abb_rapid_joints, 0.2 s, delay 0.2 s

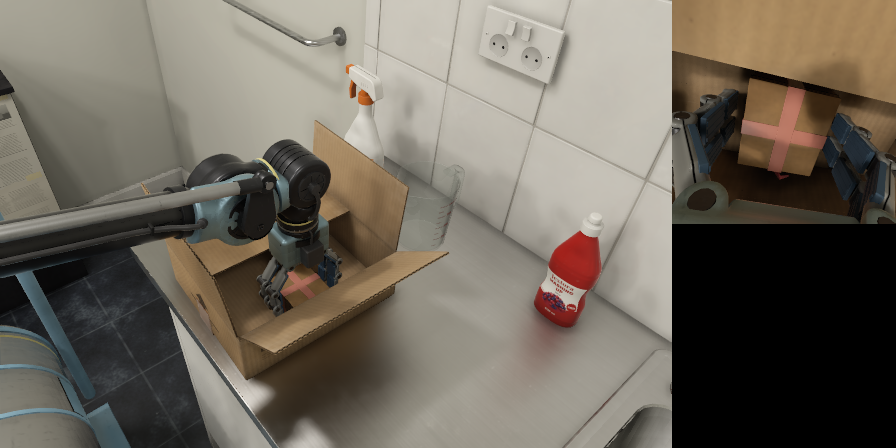R joints -90 9 104 -1 90 92, 263 607 38, 0 0 -100, 4 100 0, 99. Camera 774 264 733, -58 48 -66, 63 78 1
MoveAbsJ [-89.9,9.0,104.2,-0.9,89.9,92.1], vmax, fine, tool0;
g_MoveTo 98.8;

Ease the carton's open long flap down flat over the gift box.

MoveAbsJ [-90.0,8.7,103.1,-1.0,89.8,92.2], vmax, fine, tool0;
